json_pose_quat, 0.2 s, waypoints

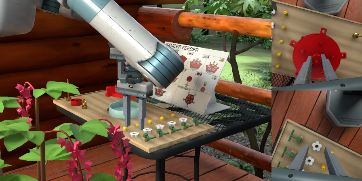R 350 -362 785, 0 0 -100, 7 100 0, 50. L 557 -198 862, 0 1 -100, 0 100 1, 29. Camera -816 -1031 1292, 84 48 -27, 50 -87 0
{"right": {"position": [0.350, -0.362, 0.785], "rotation": [0.001, 0.035, 0.999, 0.000], "gripper": 0.050}, "left": {"position": [0.557, -0.198, 0.862], "rotation": [0.000, 0.000, 1.000, 0.003], "gripper": 0.029}}

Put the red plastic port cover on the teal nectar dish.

{"left": {"position": [0.554, -0.202, 0.849], "rotation": [0.001, 0.000, 1.000, 0.000], "gripper": 0.020}}
